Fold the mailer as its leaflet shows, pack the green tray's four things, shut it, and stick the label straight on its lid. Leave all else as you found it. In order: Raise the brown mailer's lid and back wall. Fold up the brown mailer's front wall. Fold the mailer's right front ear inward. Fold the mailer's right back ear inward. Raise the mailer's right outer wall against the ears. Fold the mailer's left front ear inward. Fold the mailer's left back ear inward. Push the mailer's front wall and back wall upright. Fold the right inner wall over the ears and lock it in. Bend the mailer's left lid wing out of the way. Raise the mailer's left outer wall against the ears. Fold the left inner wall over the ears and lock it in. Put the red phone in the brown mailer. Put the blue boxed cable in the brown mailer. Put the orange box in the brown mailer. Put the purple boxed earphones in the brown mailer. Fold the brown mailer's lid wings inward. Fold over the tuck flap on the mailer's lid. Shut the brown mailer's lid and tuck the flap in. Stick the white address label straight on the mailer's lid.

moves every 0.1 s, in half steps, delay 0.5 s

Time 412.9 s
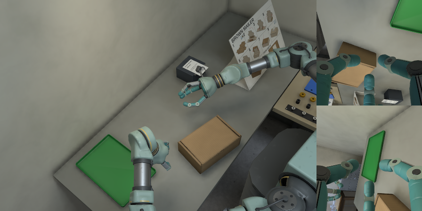C551 R510750464406525476526597499038t500473647i523513646m477513646e633718484 L487751388522594526402522502033t500525647i521488646m479488647e482713305

R577546611557554485500e533532495
R582550602553552477500e530530494
R587552591548550471500e525528494
R586552581542546467500e525524494
R585548568537540465500e522520495
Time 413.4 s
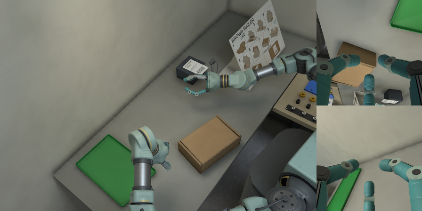C551 R517754489402511517516594530038t500473647i523513646m477513646e642726484 L487751388522594526402522502033t500525647i521488646m479488647e482713305

R579542558533534464500e517518495
R572538548527528467500e516514496
R564532538524524470500e516512496
R553526527518520475500e509510496
R541520520513514479500e506508498
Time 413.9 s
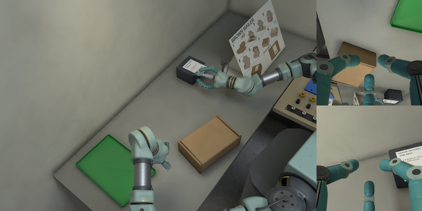C551 R533764509416514553544574550038t500473647i523513646m477513646e649732483 L487751388522594526402522502033t500525647i521488646m479488647e482713305

R527510512508510488500
R516504506
R509500501503502497500 L502496499
hold
hold
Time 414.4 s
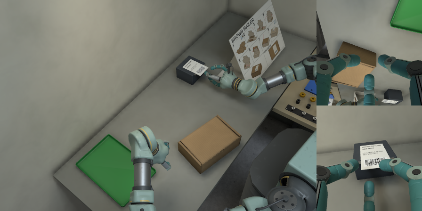C551 R547772518431520570567554551038t500473647i523513646m477513646e653735482 L487751388522594526402522502033t500525647i521488646m479488647e482713305

hold
hold
hold
hold
R499496498
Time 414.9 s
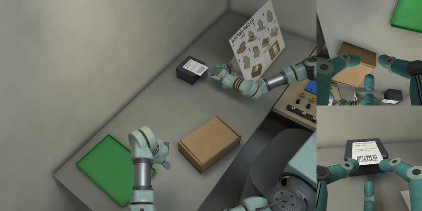C551 R550773520434521572571549551038t500473647i523513646m477513646e654735482 L487751388522594526402522502033t500525647i521488646m479488647e482713305

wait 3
R492506508
R481514517
R471520523500498500500
R467520529
R465514530
R465510535
R463504535
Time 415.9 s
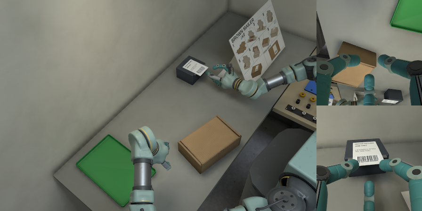C551 R549773520434521572571549551038t500473647i523513646m477513646e654735482 L487751388521594526402522502033t500525647i521488646m479488647e482713305

R465502536t500505500i497499501m503498501
R476500525i497498501
R488500514t500506500i496498500m504498500
R498502505t500506500i495497500m505497500
R502502499t500505500i495497500m505497500
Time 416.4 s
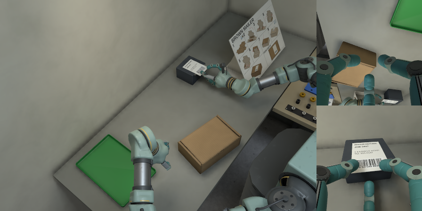C551 R542777526434521572571549551038t500473647i523513646m477513646e647737481 L487751388522594526402522502033t500525647i521488646m479488647e482713305

R504502498t500506500i495497500m505497500
R504502498t500506500i495497500m505497500
Rt500505500i495497500m505497500
Rt500506500i495497500m505497500
Rt500506500i495497500m505497500
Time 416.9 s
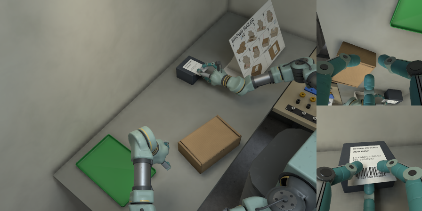C551 R538778531434521572571549551026t500481647i519511647m481511647e641737481 L487751388522594526402522502033t500525647i521488646m479488647e482713305

Rt500506500i495497500m505497500
Rt500506499i495497499m506497499
Rt500505499i494497499m506497499
Rt500505497i494497497m507496496
Rt500513493i485491490m516490489
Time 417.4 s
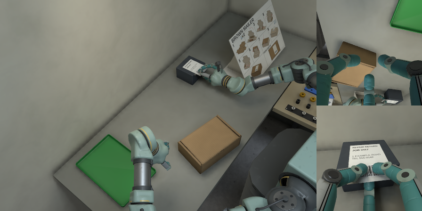C551 R538779530434521572571549551009t500489647i512507647m488507647e641737481 L487751388522594526402522501033t500525647i521488646m479488647e482713305

R502494499t500520487i477487481m525485480
R502490499t500521486i475486479m527484478
R504486498t500519487i478488482m524486481
R504482498t500520486i476487480m525485479
R504472498t500520487
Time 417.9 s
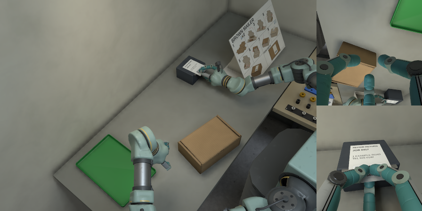C551 R538779530433521572571549551001t500493647i507504647m491505648e641737481 L487751388522594526402522502033t500525647i521488646m479488647e482713305

R504462498
R504446498501500502500i477486481
R505442496
R509428490t500514491i483490487m519488486
R519416479t500513492i484490488m518489487
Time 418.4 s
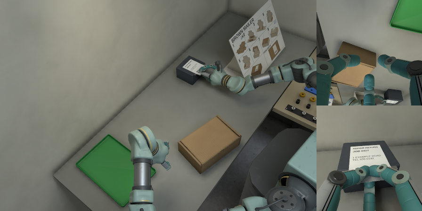C551 R537778530434521572571549551000t500495646i505503646m493505647e641737481 L487751388522594526402522501033t500525647i521488646m479488647e482713305

R525424472
R521448478
R514474487
hold
hold
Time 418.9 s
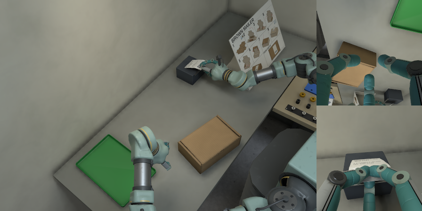C551 R538767530433521572571549551000t500495646i505504645m493504646e644732483 L487751388522594526402522502033t500525647i521488646m479488647e482713305

hold
R498494479
R494492459
R488490436
R484488422499500498500
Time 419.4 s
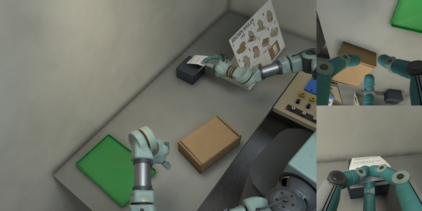C551 R541759527433521572571549551000t500495646i506504645m493504646e648727484 L487751388521594526402522501033t500525647i521488646m479488647e482713305

R481486410
R477486401497500499500 L503498503
R476486393e450518491 L507500527499508507500
R475486385497502499500 L513502555497518514500
R474486378 L517504580496526521500
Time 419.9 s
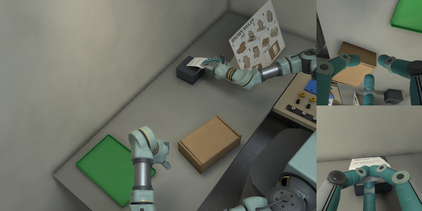C551 R540758521433521572571549551000t500495646i506504645m493504646e648727484 L487751388522594526402522502033t500525647i521488646m479488647e482713305

R475488374 L517504591495530524500
R474490372499500498500 L518504594495530524500
R475492369497500497500 L518504594497530523500
R473492370 L519504592497530523500
R473496370 L519504592497530523500
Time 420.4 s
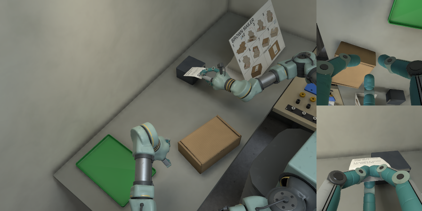C551 R535756500434523571571549550000t500495646i506504645m493504646e641730483 L488752393519595525402518507033t500525647i521488646m479488647e482713309

R474498372499502498500 L519506592495530524500
R475500376 L518506592495530524500
R478502381499502498500 L518506592495530524500
R479502389 L518504592497530523500
R480502398497502499500 L519504592497532523500
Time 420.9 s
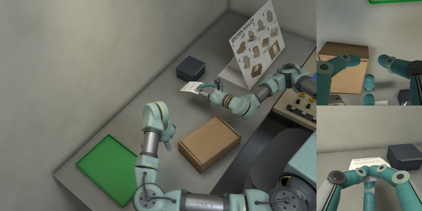C551 R530755475434525571572549549000t500495646i506504645m493504646e626740477 L491753411508598518404503527033t500525647i521488646m479488647e481710329

R482504408 L519504592497532523500
R485502417 L519506592495530524500
R488502431 L518504588497528523500
R493500453500500500500 L514502564496520517500
hold
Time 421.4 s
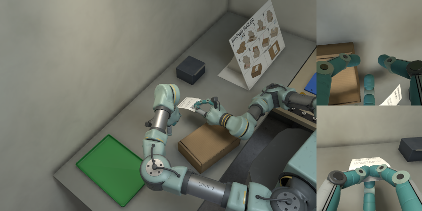C551 R524756451435526572573548548000t500495646i506504645m493504646e610754461 L493755430496599514412490546033t500525647i521488646m479488647e486706350

L505498511
L503498501501502502500
hold
hold
hold
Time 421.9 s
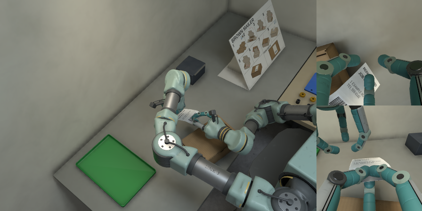C551 R521757437436527572574548547000t500495646i506504645m493504646e601763447 L496756446485598513424480562033t500525647i521488646m479488647e495702368

hold
R503498501
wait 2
B499501499
B494506492
B484515480
B473527466
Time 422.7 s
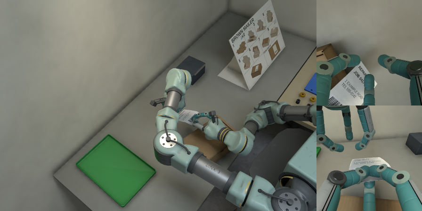C551 R521757437436527572574548547000t500495646i506504645m493504646e600764446 L496756447484598513425479563033t500525647i521488646m479488647e496702369

B464536455
B460542449
B459543448
B462539452
B469531460
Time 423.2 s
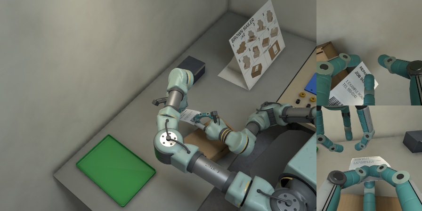C551 R524758437439528574575548544000t500495646i506504645m493504646e603764443 L500757448485598513427480566033t500525647i521488646m479488647e496702369

B479521472
B490510486
L502500506
hold
hold
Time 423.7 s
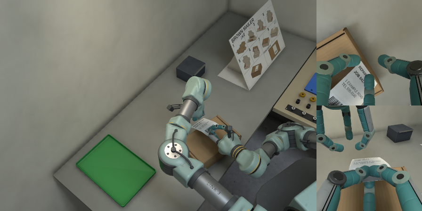C551 R538756420452527584582548531000t500495646i506504645m493504646e617764416 L516756436487598517440479577033t500525647i521488646m479488647e499702362

hold
hold
hold
hold
hold
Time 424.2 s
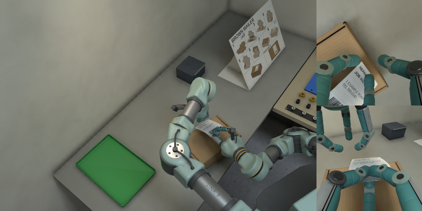C551 R541757420455528585583548528000t500495646i506504645m493504646e620763409 L519757436488598516443480580033t500525647i521488646m479488647e500702360

hold
L504498498
hold
hold
hold
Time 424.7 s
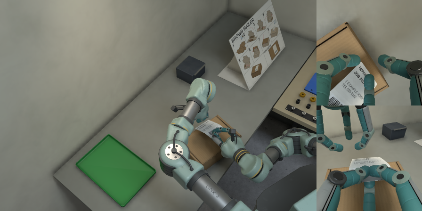C551 R541757419455527585583548528000t500495646i506504645m493504646e620764408 L519756435488598517443479579033t500525647i521488646m479488647e500702360

R502516495
R501534491 L504500500
R500552489 L519512503
R499554487 L535528507500498500500
R501544491495500498500 L550540511
R502530495489500494500 L553546512500496500500
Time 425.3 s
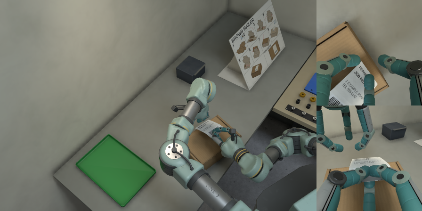C551 R541757419455527585583548528000t500495646i506504645m493504646e620764409 L519756435488598517443479579033t500525647i521488646m479488647e500702360

R502516499478500490500 L543542508
R500508500470500485500 L527538502
R498502501461500480500 L514534496
R498500501458500477500 L506532493
R500498500466498482500 L503536492
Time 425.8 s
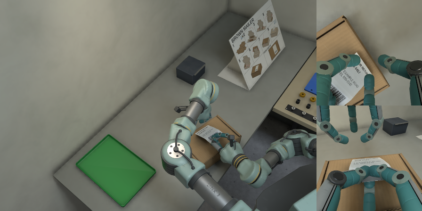C551 R541766417455528585583548528000t500495646i506504645m493504646e621766408 L523760436488598516442480579033t500525647i521488646m479488647e502704362

L502538495
L503534497
L503526497
L503520497
L501514497
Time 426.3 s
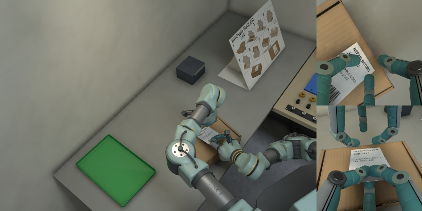C551 R541769418460549577588544518000t500495646i506504645m493504646e619768404 L528768437488598516441480578033t500525647i521488646m479488647e505709364

Rt500515491i482489487m520488486
hold
Rt500517489i480488484m522487483 Li500499501
Rt500519488i477487482m524486480 Lm499498501
Rt500520487i476486480m525485479 Li500499502
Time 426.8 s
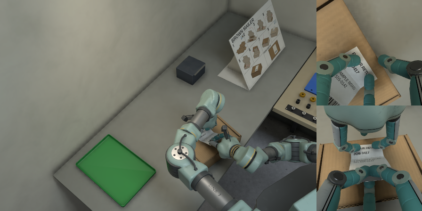C551 R541769418462557572590541515000t500495646i506503646m493504646e618769402 L528775437488598516441480578033t500525647i521488646m479488647e504714364

hold
Rt500510494i487493491m514492491 Lm498498502
Rt500499500i499500500m500500501 L502510499i501499502
Rt500498500i501501500m499501500 Lm499497502
R501498497t500498500i502501500m498501500
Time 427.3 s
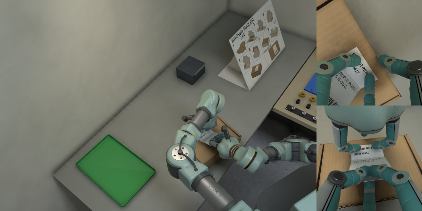C551 R541769418462557572590541515000t500495646i506503645m493504646e618769402 L528775436488598517441480578032t500525647i521488646m480489646e505714364

Rt500497499i503502499m497502499
Rt500492500i507504500m493503499 Li502498501m498497501
Rt500489500i509505500m489505499 Lm498496501
Rt500490501i508505501m489505499 Lm497496501
Ri505503501m491503499
hold
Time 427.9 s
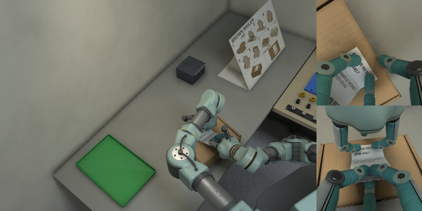C551 R541769417462557572590541515002t500492646i508504646m491506647e618769402 L528775436488598516441480578031t500525647i521488647m480489646e505714364

Li501498502m497496502
Rm500498499
R504496494m501497499 Lm496496502
R509496490m502497500
R514496481m502496500 Lm496496502
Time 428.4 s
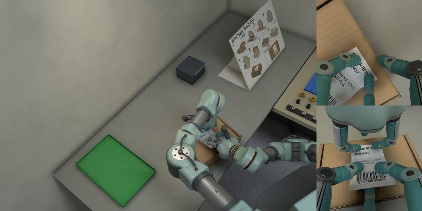C551 R541769418462557573590541515026t500480646i517510646m479513647e618769402 L528775437488598516441480578032t500525647i521488646m480488646e505714364

R521498472m503497500
R528500460m504497499 Li502499502
R535506455m503499500
R540526450509502505500m502500500e533542464
R546556450528500514500m501501500e563530499
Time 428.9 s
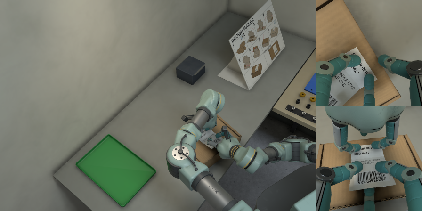C551 R541769417462557573590541515028t500480647i517510646m478513646e618769402 L528775437488598516441480578032t500525647i521488646m480488646e505714364

R545580457536498519500 Li503498502
R536594472 Lm496496502
R519580490515496509500
R502554506 Lm496495503
R494526511 Li503498502m495495503
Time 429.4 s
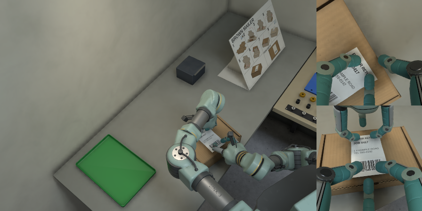C551 R546770410461557573590541516025t500480647i517510646m481510647e620776394 L528775436488598516441479578032t500525647i520488646m479488646e505714364

R492508512
R496502506 Li503498502
hold
hold
Li504498502
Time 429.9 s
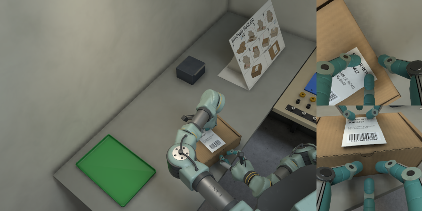C551 R552784405456541580586546524025t500480647i517510646m482510646e631778399 L528775437488598516441479578032t500525647i521488646m479488646e505714364

hold
Rt500499501 L504512494494500496500m494495502
Rt500498501 L508512488488500492500
L514512481
L521510472
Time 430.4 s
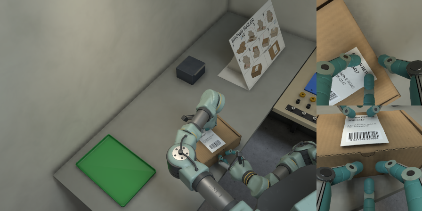C551 R551787406456540580585546524024t500480646i517510646m482510646e631776400 L528775437488598517441479578032t500525647i521488647m480488647e505714364

L525512466i504495502
L526514463i504494502
Rt500497501 L526514463i503493502m495493503
L527516462
L529516461i503492502
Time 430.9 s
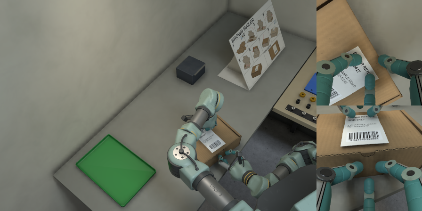C551 R551787406456540580585546524024t500480646i517510646m482510646e631776400 L529775436490599513441484579031t500525647i521491647m479489646e505714364

L528516460m496491503
L528518460i504490502m496489503
Rt500496501 L528518460
L528516460i505490503m496488503
L528516460m495488503
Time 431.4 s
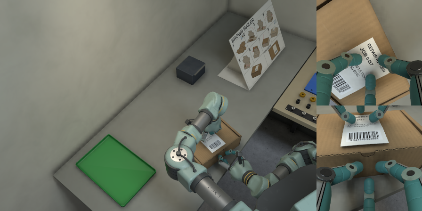C551 R551787406456540580585546524024t500480646i517510646m482510646e631776400 L533775430491599513441484579032t500525647i521491646m478490646e503714362

L528516460
Rt500496502 L525518461
L520518470
L513516479
hold
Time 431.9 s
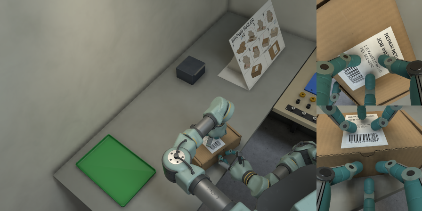C551 R551787406456540580585546524024t500480646i517510646m482510646e631776400 L538775424491599513441485579032t500525647i521488646m479490646e501715361

Lm494490503
Rt500496502 Li505492503
Lm493491503
L501516493
hold
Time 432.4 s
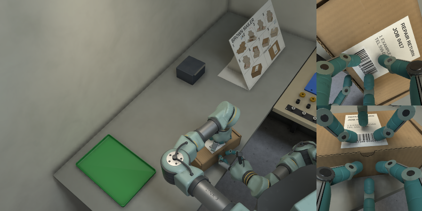C551 R551787406456540580585546524024t500480646i517510646m482510646e631776400 L542776419491599513441485579032t500525647i521488646m480488646e500715360

Lm493493503
hold
Lm494494503
Li505494503m494495503
Li506495503
Lm494496503
L500508496
L500494496i506495503m494496503
R508492499 L495480493i506496503m494497503
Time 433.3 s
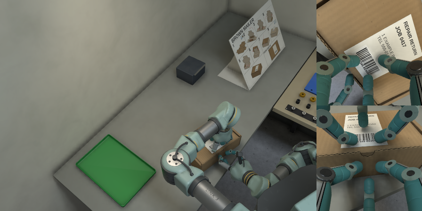C551 R551787406456540580585546524025t500480647i517510646m482510646e631776400 L542776418492599512441486579034t500525647i520486647m479486647e500715360

R524484494 L485464491i506497502
R543474499t500487500i507504500m493504500 L463452485501498497500t500508500i509496499m490495500
R562468513500496500500t500481499i515509500m486508500 L438442476502494490500t500516500i511495498m489495498
R577464537500494500500t500479498i521512500m480512500 L409440465501490482500t500523500i516492498m485493497
R587464561500494500500t500480499i523513500m478513500 L386440457502488480500t500521500i515493499m486493498
R591464576500494500500i516509500e606432592 L370440455501486478500
R594466584500494500500 L364438451501486478500
R595464586500492500500 L362438452501486478500
